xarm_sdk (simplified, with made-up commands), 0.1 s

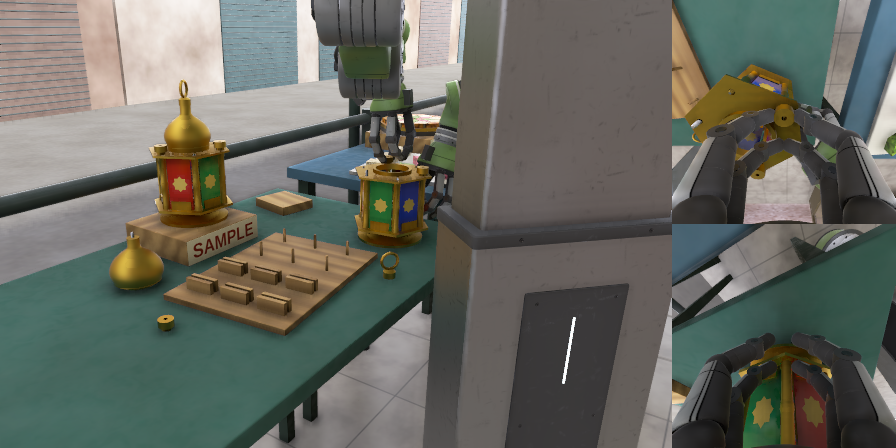R 393 -18 42, -13 35 -93, -93 -36 0, 17, tips 19 -17 147, 18 17 147, -18 16 147, -18 -17 147. L 408 46 162, -9 -8 -99, 67 -74 0, 17, tips 19 16 147, 18 -17 147, -18 -6 143, -18 6 143. Base. Camera -697 400 422, 92 -19 -34, -20 -98 0
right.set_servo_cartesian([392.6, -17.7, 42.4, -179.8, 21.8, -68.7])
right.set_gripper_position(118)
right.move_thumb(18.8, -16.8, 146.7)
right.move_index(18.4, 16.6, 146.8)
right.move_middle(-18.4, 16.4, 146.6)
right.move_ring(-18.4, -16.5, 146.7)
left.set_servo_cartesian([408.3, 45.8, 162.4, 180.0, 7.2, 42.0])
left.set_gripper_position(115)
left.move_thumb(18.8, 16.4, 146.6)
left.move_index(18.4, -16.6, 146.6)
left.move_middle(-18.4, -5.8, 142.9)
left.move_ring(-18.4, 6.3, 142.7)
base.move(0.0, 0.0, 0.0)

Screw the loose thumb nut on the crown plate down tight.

right.set_servo_cartesian([391.2, -19.1, 35.7, -179.9, 21.3, -68.6])
right.move_thumb(18.8, -17.0, 146.8)
right.move_index(18.4, 16.7, 147.0)
right.move_middle(-18.4, 22.2, 149.4)
right.move_ring(-18.4, -16.7, 146.7)
left.set_servo_cartesian([409.1, 45.9, 162.6, 180.0, 7.3, 42.0])
left.set_gripper_position(107)
left.move_thumb(19.0, 17.2, 146.7)
left.move_index(18.4, -16.9, 146.8)
left.move_ring(-18.4, 6.6, 142.7)
base.move(0.0, -0.1, 0.0)
